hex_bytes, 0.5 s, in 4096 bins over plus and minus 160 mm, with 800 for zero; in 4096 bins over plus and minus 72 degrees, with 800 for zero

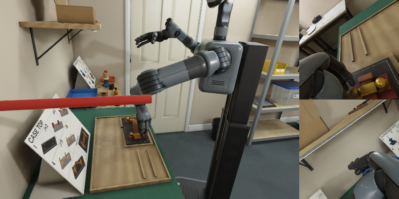R -24 110 1180, -50 40 -77, -82 5 57, 96, tips 17 -13 122, 29 106 123, 6 107 125, -18 107 121. L -19 561 896, 0 100 -1, -49 1 87, 13, tips 17 -33 124, 25 -62 125, 6 -62 124, -13 -41 63. Base. Camera 1440, 2 38 92, 100 -5 0

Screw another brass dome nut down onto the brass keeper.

800800800800800800000800800800800800800800800800800800800803800756800800800DD1800800800800800800800800800801808821800800800
